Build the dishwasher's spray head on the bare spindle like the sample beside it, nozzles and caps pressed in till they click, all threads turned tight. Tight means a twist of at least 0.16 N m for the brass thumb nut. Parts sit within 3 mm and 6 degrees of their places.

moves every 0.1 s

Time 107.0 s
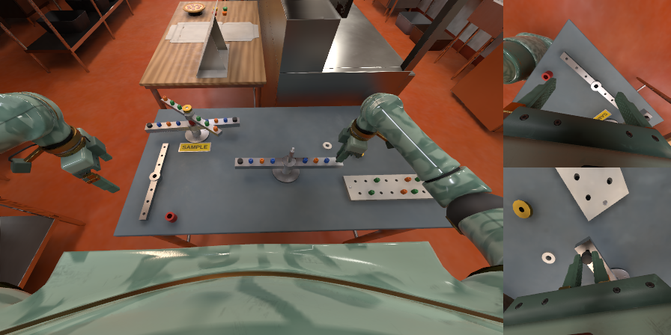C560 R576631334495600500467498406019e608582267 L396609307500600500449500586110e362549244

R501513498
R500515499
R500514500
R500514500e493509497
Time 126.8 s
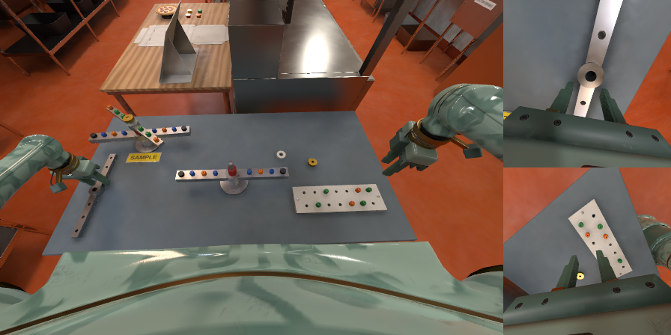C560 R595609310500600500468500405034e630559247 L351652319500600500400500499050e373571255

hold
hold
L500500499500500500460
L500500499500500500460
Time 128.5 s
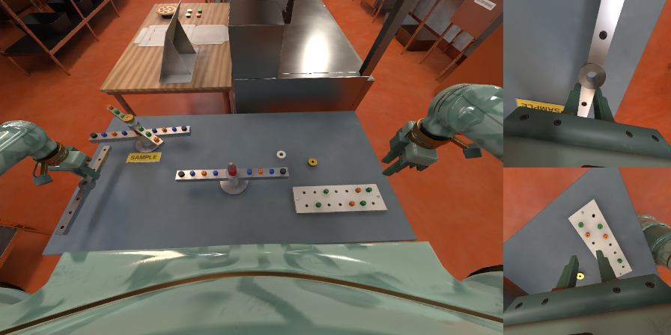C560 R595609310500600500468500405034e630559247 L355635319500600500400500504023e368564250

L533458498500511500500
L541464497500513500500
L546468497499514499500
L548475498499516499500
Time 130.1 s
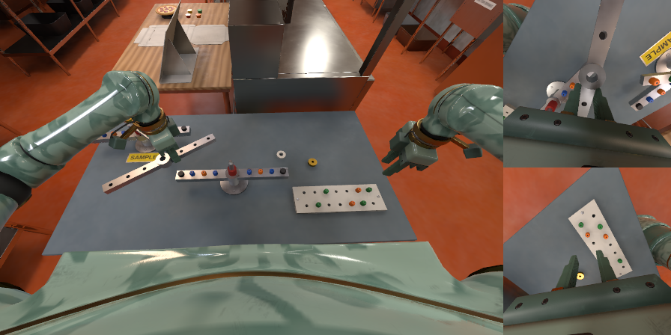C560 R595609310500600500468500405034e630559247 L442609321500600500447500585023e385568277

L553498506500517499500e538508529
L553499507501517499500e540507527
L554500508501518500500e543506526
L554501508500518500500e546506523
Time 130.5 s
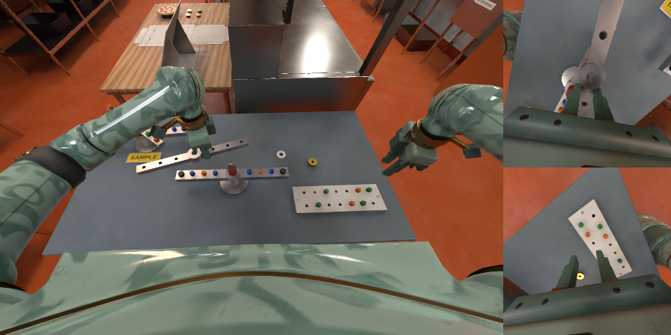C560 R595609310500600500468500405034e630559247 L465609325500600500471500596023e402571289

L552501509500517500500e547506518
L549502509501516499500
L545503509501514499500
L533504507501510500500
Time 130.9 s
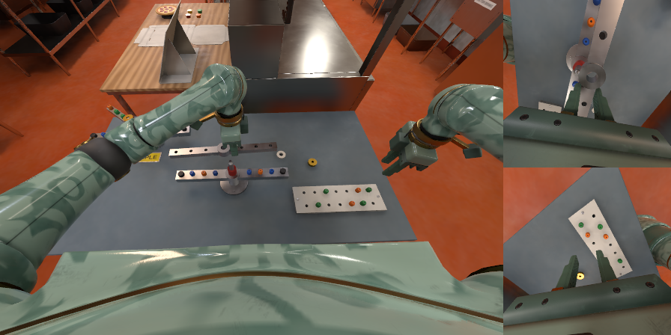C560 R595609310500600500468500405034e630559247 L485611329500600499494501600023e422573295

L519504504501506500500
L508502501
hold
hold
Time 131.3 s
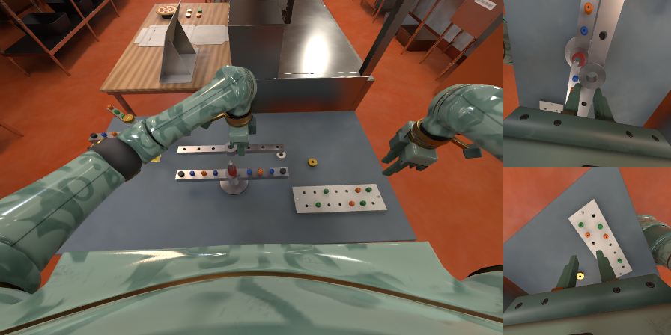C560 R595609310500600500468500405034e630559247 L489612329500600500497500600023e428574296

hold
hold
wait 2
L499500491
L498501483
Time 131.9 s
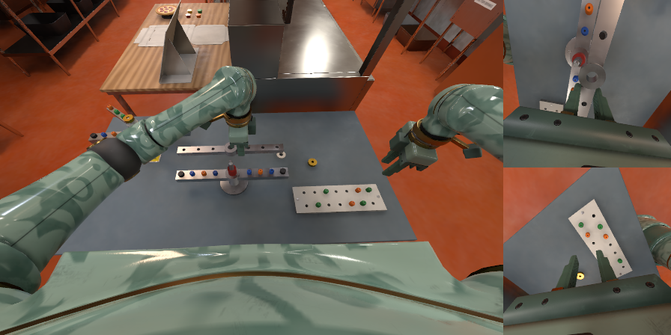C560 R595609310500600500468500405034e630559247 L488612328500600500497500600023e427574295

L497504481e493507495
L497506485
L499510491
L500513498
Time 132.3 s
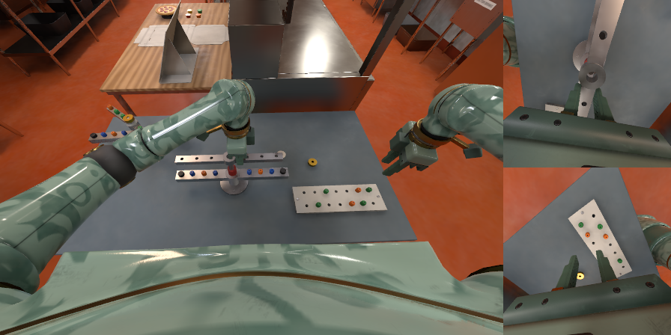C560 R595609310500600500468500405034e630559247 L488615322500600500497500600023e424577293

L500512500
L500510500
L500505500
hold
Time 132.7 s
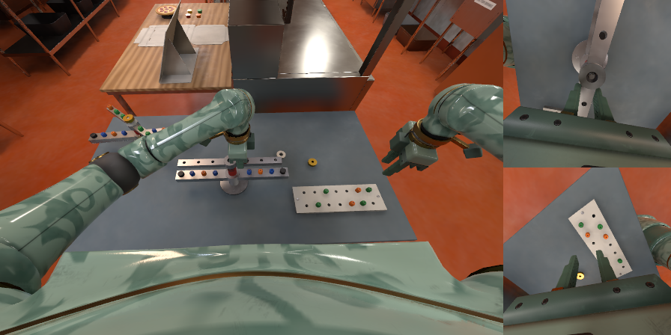C560 R595609310500600500468500405034e630559247 L488619322500600500497500600023e425580291

hold
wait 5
L499504500
L499510500
L500513500
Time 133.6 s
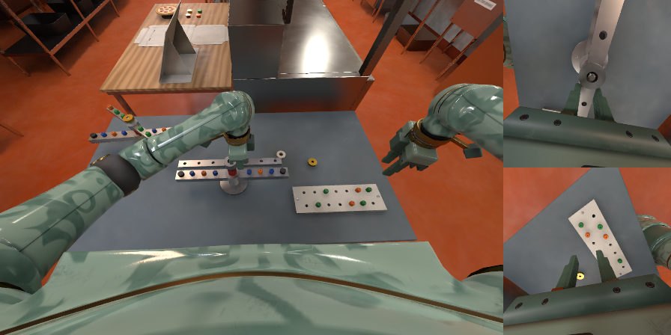C560 R595609310500600500468500405034e630559247 L488621322500600500497500600023e425582290

L500512500
L499508500
L499506500e503506495
hold
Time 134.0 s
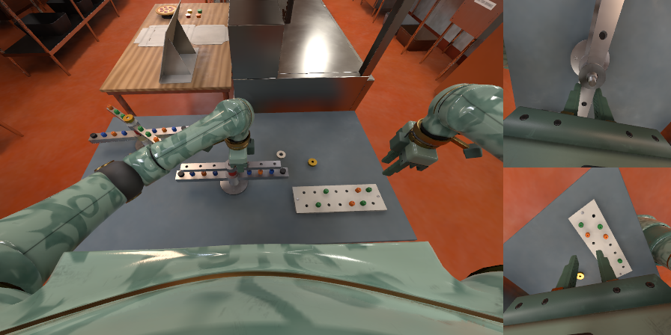C560 R595609310500600500468500405034e630559247 L488625322500600500497500600023e426585288

hold
hold
L500500501500501500516
hold
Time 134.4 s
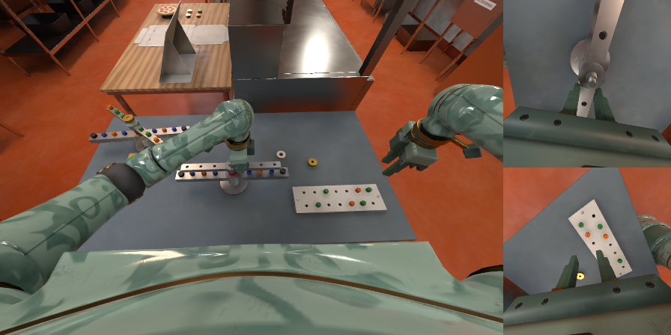C560 R595609310500600500468500405034e630559247 L488626322500600500498500600038e426585288

L499500500500500500500
hold
L500499499
hold
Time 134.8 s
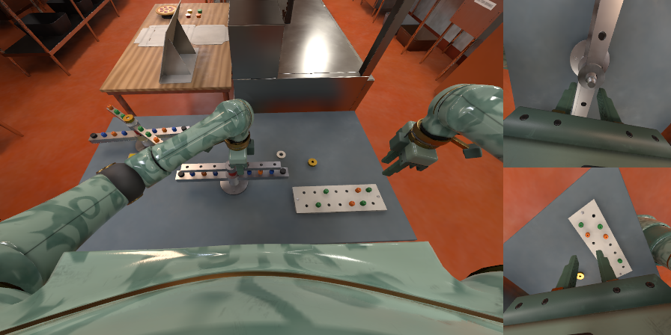C560 R595609310500600500468500405034e630559247 L488626322500600500497500600039e426585288

hold
L500500500
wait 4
L500500499
hold
hold
hold
R507506499500500500496 L500489499
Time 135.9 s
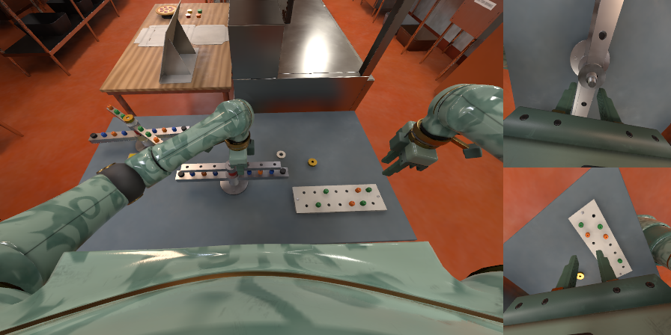C560 R595609310500600500468500405033e630559247 L488626322500600500497500600039e426585287

R515514498 L497477499
R526523497 L486468497
R534530497 L473465494
R537534497e499510484 L458471492e459480501
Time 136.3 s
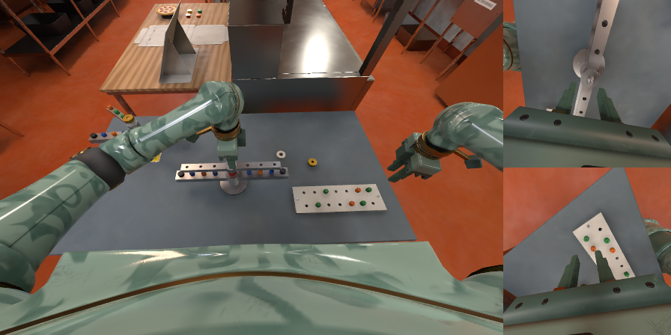C560 R607621309499600499468499405030e631560242 L480612321501600501497499600039e418577292

R538535496e496514486 L449480491e453486491
R536532496e495515489 L445488491e452490483
R533529497 L444491490e452491477
R524522498 L443493489e454492472
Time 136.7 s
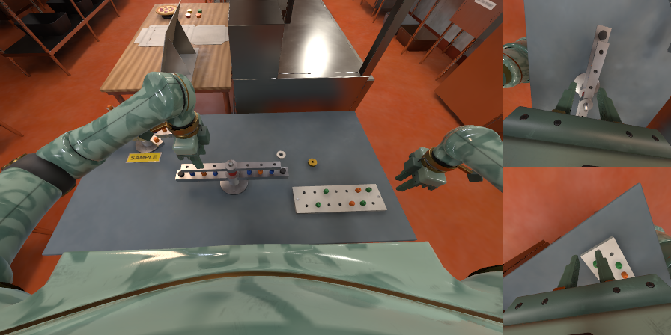C560 R622634308499600499468499405030e629566237 L457607317501600500497500600039e398572285

R514513499501501499500 L444495490e457492469
R506505499 L444497490e461493466
R502502499500500499500 L443498490
L444499490
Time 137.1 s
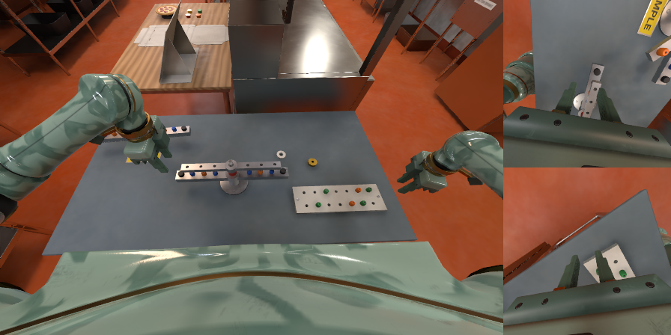C560 R625637307500600500467500405030e628568236 L433605312501600500498500600039e381569271

L443500490500500500500
R499499500 L443501490e473488457
L444502490e477487458
L448505491
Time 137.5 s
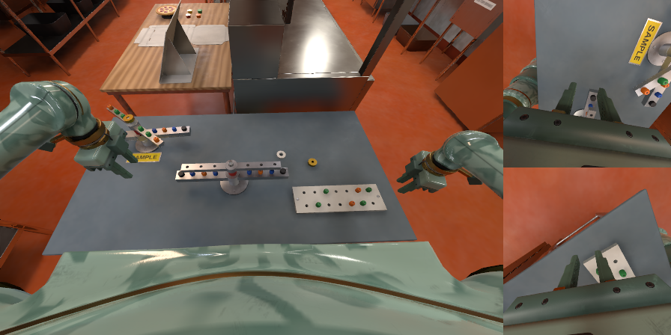C560 R625636307500600500467500405030e628568236 L409606308501600500498500600039e368564253

L452506492
L466507494
L480507496
L491505498
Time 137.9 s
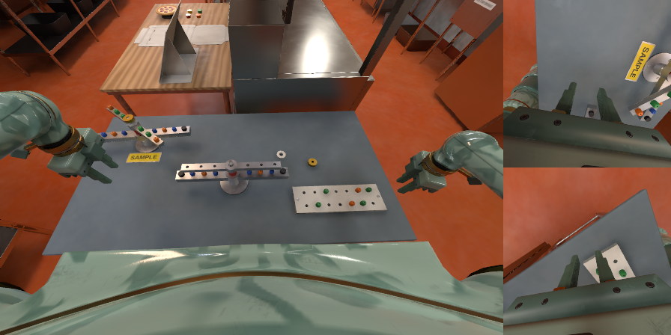C560 R625637307500600500467500405030e628568236 L396609306500600499498501600039e364558242

hold
L500500500501499500500
hold
L500499500500500500500
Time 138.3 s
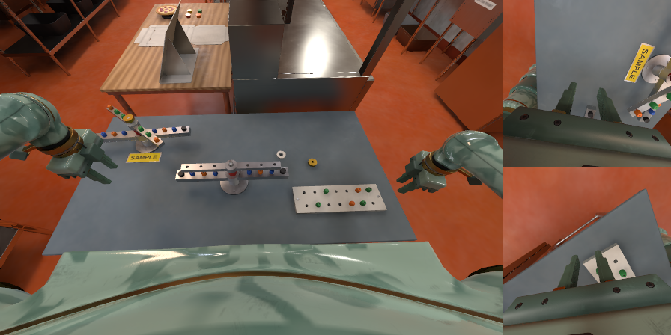C560 R625637307500600500467500405030e628568236 L396609306500600500497500600039e363557242

hold
hold
L501500499
B499505500
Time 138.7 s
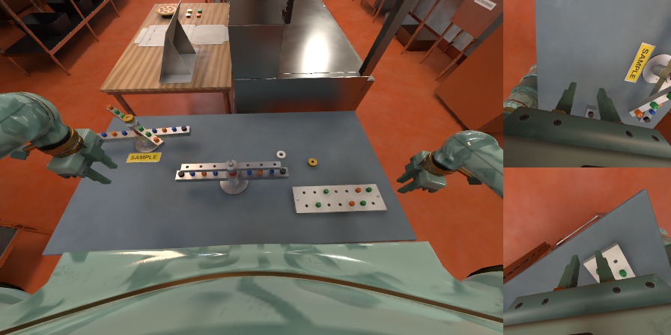C560 R624637307500600500467500405030e628568236 L396609306500600500498500600039e363557242

B496514500
B493523500
B491531501
B490537501
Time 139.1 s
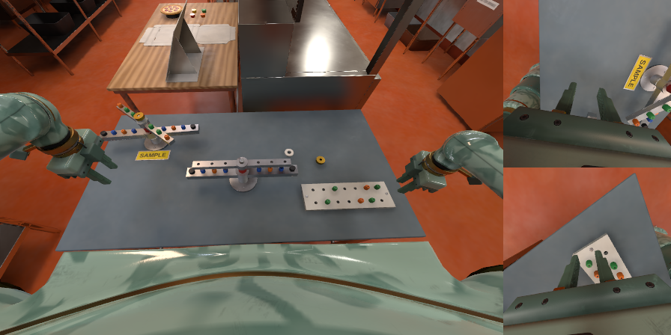C560 R624637307500600500467500405030e630568237 L396609306500600500498500600039e365557242

B489541501
B488543501
L499500500 B488541501
B489538501
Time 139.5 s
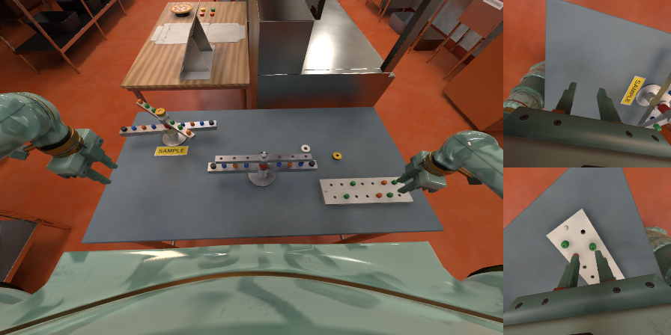C560 R625636307500600500467500405030e631568237 L396609306500600500498500600039e366557243

B491532501
B493524500
B496515500
R502501500
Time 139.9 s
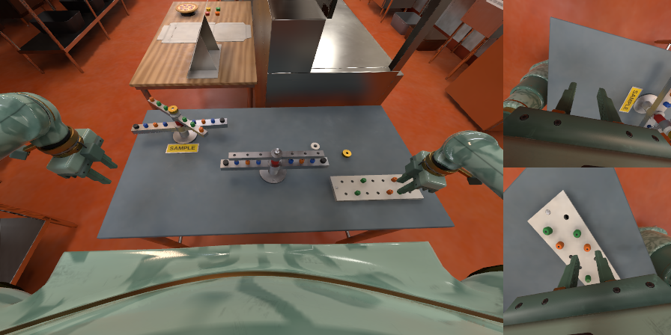C559 R625636307500600500467500405030e629568237 L396609306501600500498500600039e364558242

hold
hold
hold
hold
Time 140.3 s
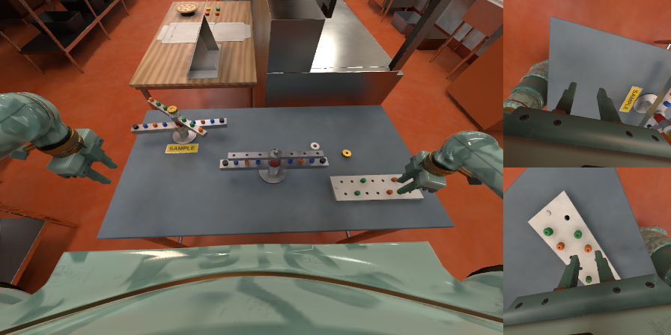C560 R625637307500600500467500405030e628568236 L396609306500600500498500600039e363558242

hold
hold
R500501500
R499506500
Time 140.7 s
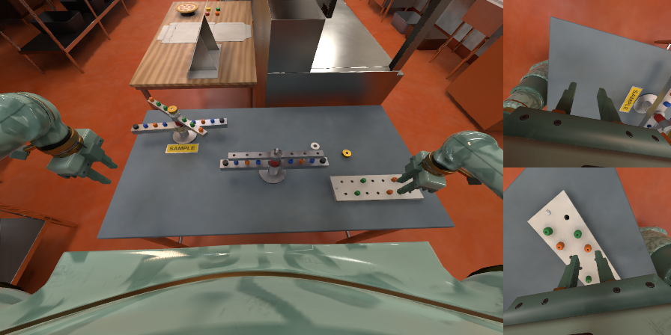C560 R624637307500600500467500405030e628568236 L396609306500600500498500600039e363558242

R498512500
R499514500
R500511501
R499506501
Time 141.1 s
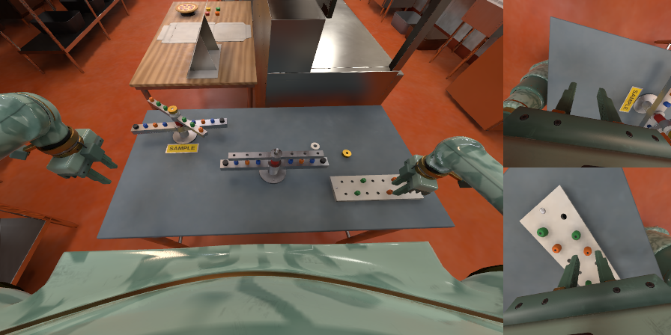C560 R624642308500600500468500405030e626572237 L396609306500600500498500600039e363558242

hold
hold
hold
hold
R500507499
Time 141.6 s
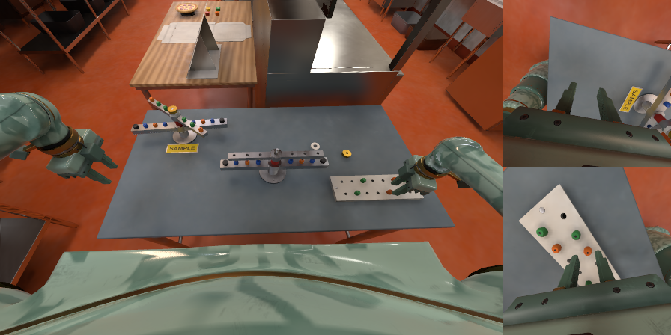C560 R624643308500600500467500405030e626572237 L396609306500600500498500600039e363558242

R501514498
R500516498
R500514499
R500508500500499500500
